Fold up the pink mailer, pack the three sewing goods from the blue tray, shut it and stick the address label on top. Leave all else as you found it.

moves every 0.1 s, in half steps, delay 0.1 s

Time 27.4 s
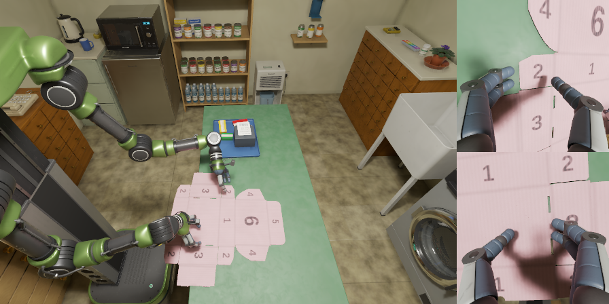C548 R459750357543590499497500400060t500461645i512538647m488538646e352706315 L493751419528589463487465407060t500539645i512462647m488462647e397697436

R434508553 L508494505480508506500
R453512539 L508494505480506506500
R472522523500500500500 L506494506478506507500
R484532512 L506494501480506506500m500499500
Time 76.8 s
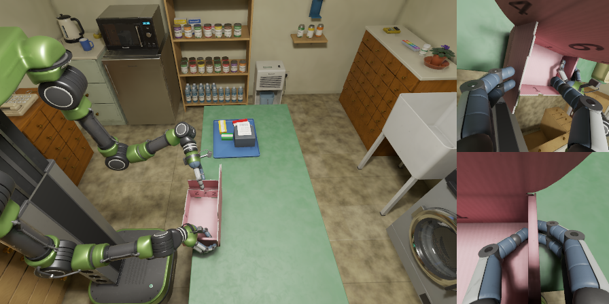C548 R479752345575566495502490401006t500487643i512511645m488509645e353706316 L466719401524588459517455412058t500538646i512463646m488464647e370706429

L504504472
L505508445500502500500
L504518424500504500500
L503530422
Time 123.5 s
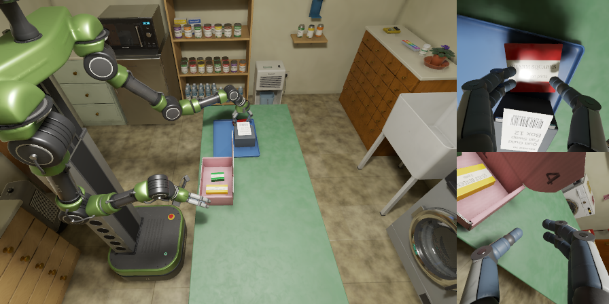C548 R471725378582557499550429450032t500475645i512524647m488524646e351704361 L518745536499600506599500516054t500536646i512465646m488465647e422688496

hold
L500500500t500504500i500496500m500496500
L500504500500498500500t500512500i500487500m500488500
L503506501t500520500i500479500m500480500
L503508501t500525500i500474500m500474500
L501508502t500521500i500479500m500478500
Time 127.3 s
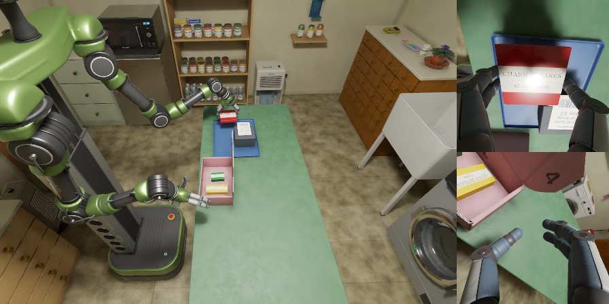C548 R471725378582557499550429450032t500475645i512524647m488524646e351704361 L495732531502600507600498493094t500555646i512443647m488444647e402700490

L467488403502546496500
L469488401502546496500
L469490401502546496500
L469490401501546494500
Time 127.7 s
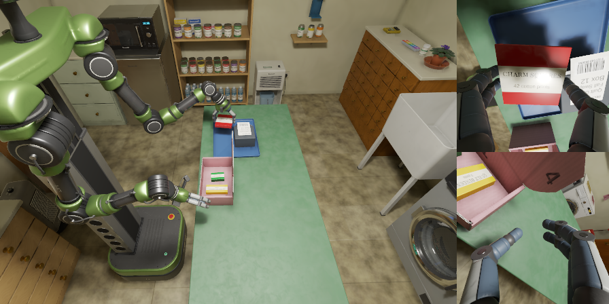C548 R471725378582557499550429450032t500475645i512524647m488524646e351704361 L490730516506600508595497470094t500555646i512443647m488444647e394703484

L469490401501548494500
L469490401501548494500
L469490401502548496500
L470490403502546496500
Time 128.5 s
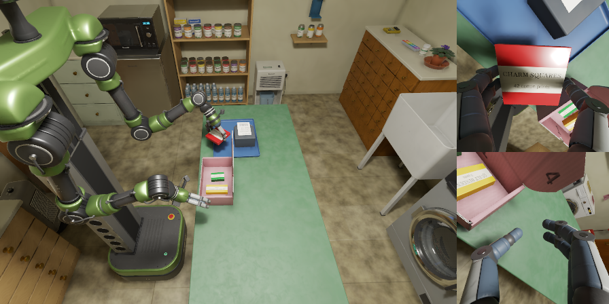C548 R471725378582557499550429450032t500475645i512524647m488524646e351704361 L480727481516599505562494422094t500555646i512443647m488444647e382706476

L477492396502548499500
L486494391501546502500
L496498384501546506500
L502500379501546509500
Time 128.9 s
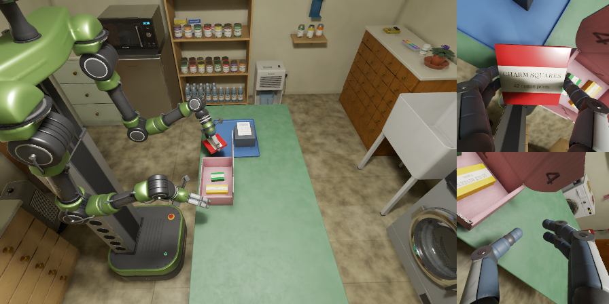C548 R471725378582557499549429450032t500475645i512524647m488524646e351704361 L478726465517599503541496409094t500555646i512443647m488444647e382706474

L507502375502546511500
L507502375502546511500
L508502381502544511500
L506504390502540511500
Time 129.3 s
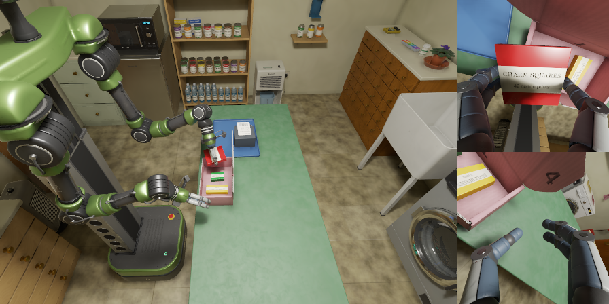C548 R471725378582557499550429450032t500475645i512524647m488524646e351704361 L479727444511599501515499401094t500555646i512443647m488444647e392704470

L505514407501534509500
L503528425500526507500
L499550446499516503500
L500568462498510501500
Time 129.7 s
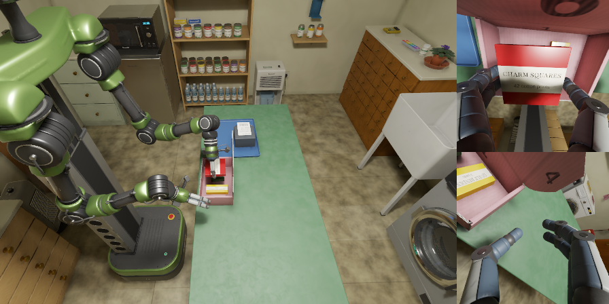C548 R471725377582557499550429450032t500475645i512524647m488524646e351704361 L480731427506600500495500400094t500555646i512443647m488444647e398702466

L498578478
L498576485
L497564492
L498552497
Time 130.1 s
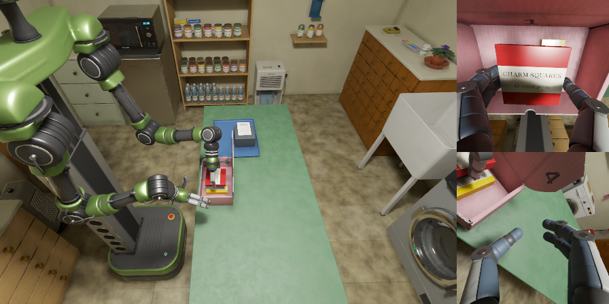C548 R471725378582557500550429450032t500475645i512524647m488524646e351704361 L480743424505600500493500400094t500555646i512443647m488444647e397702466

L497532499
hold
hold
hold
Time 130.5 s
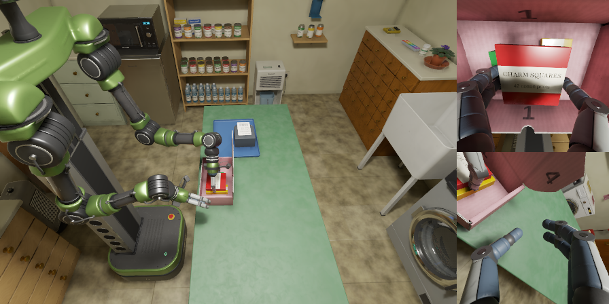C548 R471725378582557500550429450032t500475645i512524647m488524646e351704361 L480748423506600500493500400094t500555646i512443647m488444647e396702466

L498500501t500494500i500506500m500505500
L498498501t500499500i500500501m500500501
Lt500502500i500498500m500498500
L498496501t500502500i500497500m500497500
Lt500504500i500497500m500497500
Lt500509500i500494500m500494500
Li500495500
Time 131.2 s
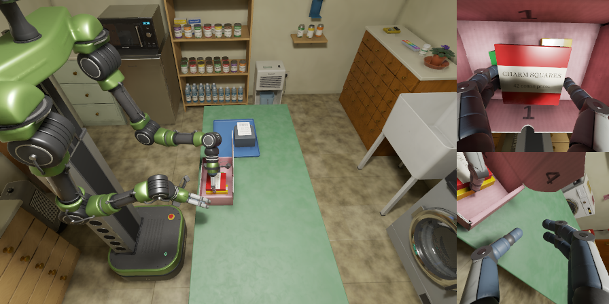C548 R471725378582557500550429450032t500475645i512524647m488524646e351704361 L480748423506600499493500400104t500560646i512438647m488439647e396703466

Lt500505500i500498500
R498496501 L498496501m500499499
R498486501e500488500 L498486501e502486499
R498470501e500472500 L498472501e502470499
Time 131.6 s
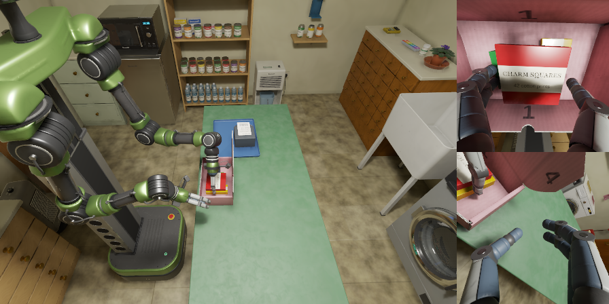C548 R471724378582557500550429450032t500475645i512524647m488524646e351704361 L480747423505600499493500400112t500565646i512436647m488436647e396702466

R498454501e500456500 L498454501e502454499
R497440499e503448501 L498440501e502448499
R497436499e503448501 L497434499e503446498
R498438501e503448501 L497438499e503446498
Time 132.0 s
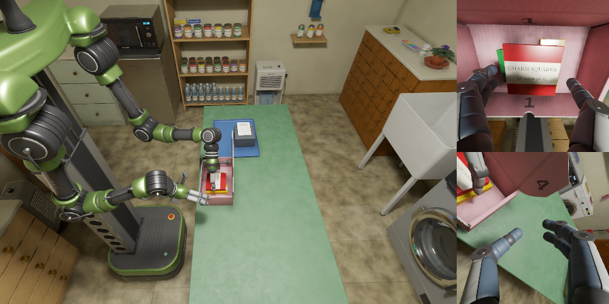C548 R471715377582557500549429450032t500475645i512524647m488524646e352696361 L480738423506600499493500400112t500565646i512436647m488436647e396694466

R498442501e503448501 L497442499e502446499
R498446501e502446499 L498446501e502446499
R498446501e500446500 L498446501e502446499
R498446501e500446500 L498446501e502446499
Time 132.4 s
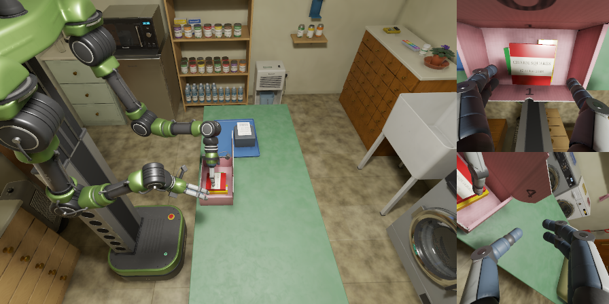C548 R471705378582557500549429450032t500475645i512524647m488524646e352687361 L480729423506600499493500400112t500565646i512436647m488436646e396685466

R496446500e500446500 L498446501e502446499
R497446499e500446500 L498446501e502446499
R497446499e500446500 L498446501e502446499
R498450501e500446500 L498450501e502446499
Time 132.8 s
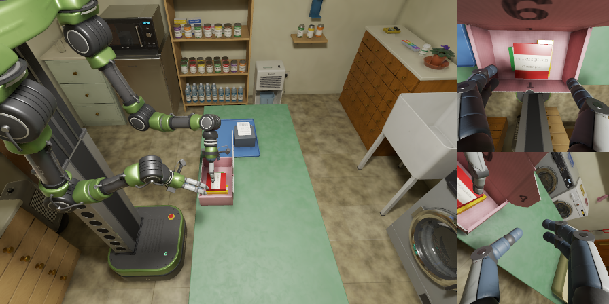C548 R471696377582557500550429450032t500475645i512524647m488524646e352677361 L480720423506600499493500400112t500565646i512436647m488436646e396676466

R498462501e497448499 L498462501e500450500
R498478501 L498478501
hold
hold
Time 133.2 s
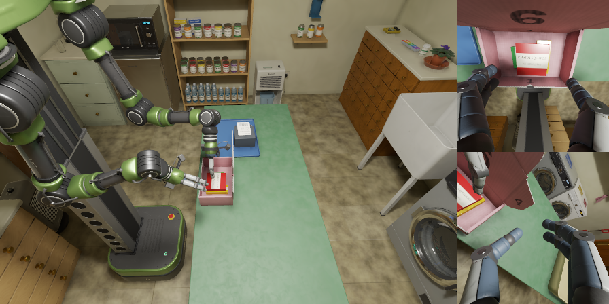C548 R471692377582558500550429450032t500475645i512524647m488524646e351671361 L480715423506600499493500400112t500565646i512436647m488436646e396669466

hold
R515466528489492497500t500497500i500503500m500503500 L490506532493500493500t500493500i500507500m500508500
R530436555477484498500 L479516565487500487500t500488500i500511500m500512500
R542414578467478497500i500503500 L472524591481500481500t500488500i500511500m500512500
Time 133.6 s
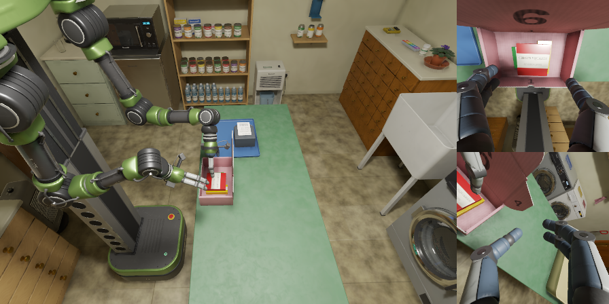C548 R473688381582557500551426456036t500473645i512525647m488526646e356672361 L479716427509600496493497400101t500560646i512441647m488442647e392671468

R545412583466478498500 L472526598480500479500t500489500i500511500m500512500
R545424583470480498500 L473526600479498478500t500488500i500511500m500512500
R546442580475482497500 L472528595480498479500t500488500i500511500m500512500
R548466583478484499500 L475526584481500481500t500488500i500511500m500512500
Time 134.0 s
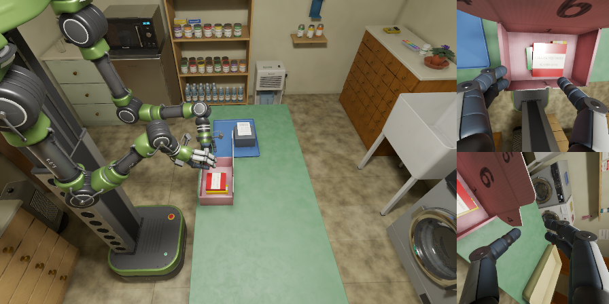C548 R482674397583555499554418479038t500472645i512527647m488527647e375673364 L474722446522596483492484402070t500544646i512456647m488458646e378673474

R553484592480486498500 L478522570485500483500t500488500i500512500m500512500
R559496602481488500500 L485524552487500487500t500488500i500512500m500512500
R561502605483488499500 L491530539488500489500t500488500i500512500m500512500
R556506597485488498500 L496538524488500489500t500493500i500512500m500510500
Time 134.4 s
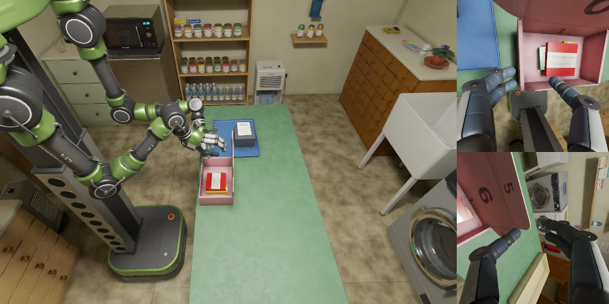C548 R491673411584555499555417490038t500472645i512527647m488527647e390671373 L472725454529593475490477403046t500531646i512467647m488470647e372673474

R547510582487490499500 L501548513491500489500t500494500i500506500m500505500
R533518560490492504500 L505556504492500491500t500496500i500506500m500504500
R523530540494494506500 L506562499493500493500t500496499i500502499
R514544522496496509500 L506560499t500499500i500501500m500501500
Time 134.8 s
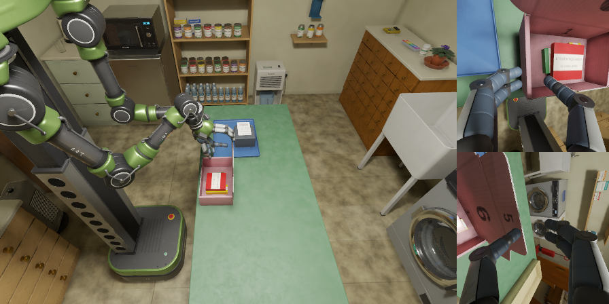C548 R498676424583556499556417499038t500472645i512527647m488527647e398668380 L473735456534589470489472405033t500525646i512475647m488476647e373673474

R508556509499498510500 L505554497498500497500t500499500i500501500
R504562502500498512500 L505548497
R502562499500500512500 L503546498
R499544498 L502530499
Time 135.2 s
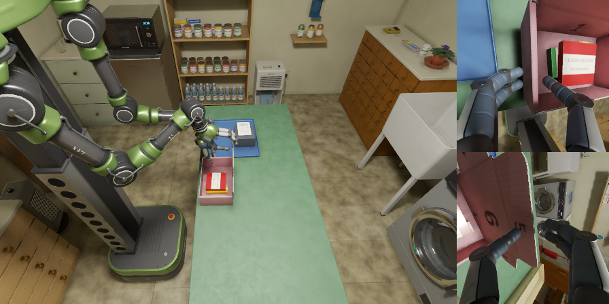C548 R500687425579561500561421500038t500472645i512527647m488527647e398668381 L475744455535588469489472405031t500524646i512476647m488476647e376673475

R497522499500500504500
hold
L497500499
hold
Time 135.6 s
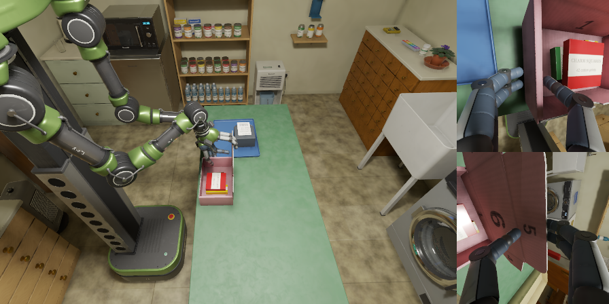C548 R500690425578563500563422500038t500472645i512527647m488527647e398668380 L475746455535588469488472405031t500524646i512476647m488476647e377673475

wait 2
R496498498t500504500i500496500m500496500 Lt500496500i500505500m500504500
R492498498501500497500i500495500m500495500 Lt500495500m500505500
R489498497t500505500i500495500 Lt500495500i500505500
R487500499t500504500i500495500m500495500 Lt500495500i500506500m500505500
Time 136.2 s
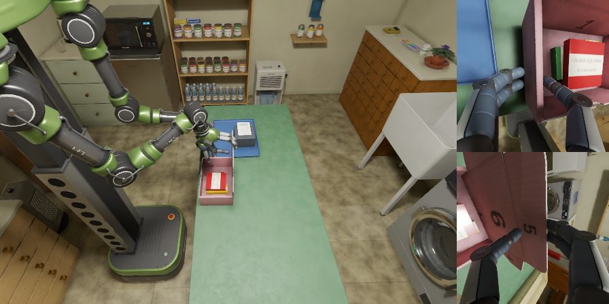C548 R499690425578562500562422500032t500475645i512524647m488524647e398668380 L475746455535588469489472405024t500521646i512480647m488480647e377673475

R487500499501500497500t500504500i500495500m500495500 Lt500495500i500505500m500505500
R488500500500500496500t500504500i500495500m500495500 Lt500495500i500506500m500505500
R490500499t500504500i500495500m500495500 L499500498t500495500i500506500m500505500
R490498499t500504500i500495500m500495500 Lt500495500i500506500m500505500
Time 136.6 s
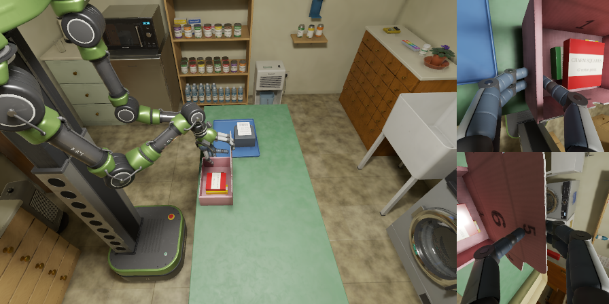C548 R498690425579561500561421500022t500479645i512519647m488519647e396669379 L475746455535588469489472405013t500515646i512486647m488485647e377673475

R489500497501500497500t500504500i500495500m500495500 Lt500495500i500501500m500505500
R489500497t500504500i500495500m500495500 Lt500499500i500502499m500501500
R487500499500500496500t500504500i500494500m500495500 Lt500489495i500510496m500508497
Rt500504500i500494500m500495500 L499502498t500479488i500519491m500516492
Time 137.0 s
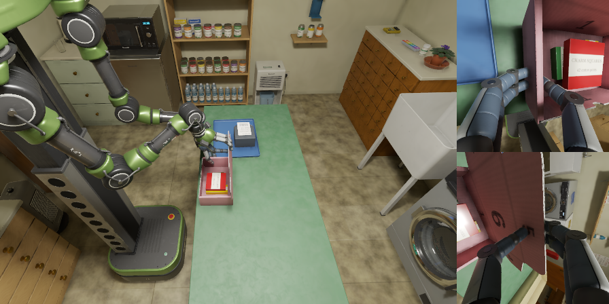C548 R496690425580560500560420500013t500484645i512514647m488514647e394670378 L475746455535588469489472405009t500513646i512487647m488487647e377673475

R492498498t500504501i500494500m500494500 L499510498t500472483i500524488m500522489
R493500500500500496500t500499500i500499499m500497499 L497516499
R481506500501500483500t500510495i500491496m500492496 L497516499
R471514499500500469500t500521489i500484492m500485492 Li500522490
